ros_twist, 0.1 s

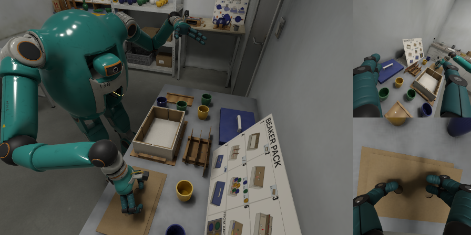R 557 -287 30, 32 11 -94, 53 -85 8, 53, tips 0 -36 133, 12 34 134, -12 34 134. L 367 324 359, 80 -58 -14, -55 -81 20, 126, tips 0 75 145, 12 -74 147, -12 -74 147. Base. Camera 792 -452 645, -39 63 -67, 83 55 3

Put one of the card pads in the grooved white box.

right_twist: {linear: {x: -0.018, y: -0.024, z: -0.011}, angular: {x: -0.02, y: 0.00, z: -0.04}}
right_gripper: {position: 0.053}
right_thumb: {thumb_x: 0.000, thumb_y: 0.000, thumb_z: 0.000}
right_index: {index_x: 0.000, index_y: 0.000, index_z: 0.000}
right_middle: {middle_x: 0.000, middle_y: 0.000, middle_z: 0.000}
left_twist: {linear: {x: 0.000, y: 0.000, z: 0.000}, angular: {x: 0.00, y: 0.00, z: 0.00}}
left_gripper: {position: 0.126}
left_thumb: {thumb_x: 0.000, thumb_y: 0.000, thumb_z: 0.000}
left_index: {index_x: 0.000, index_y: 0.000, index_z: 0.000}
left_middle: {middle_x: 0.000, middle_y: 0.000, middle_z: 0.000}
cmd_vel: {linear: {x: 0.000, y: 0.000}, angular: {z: 0.00}}
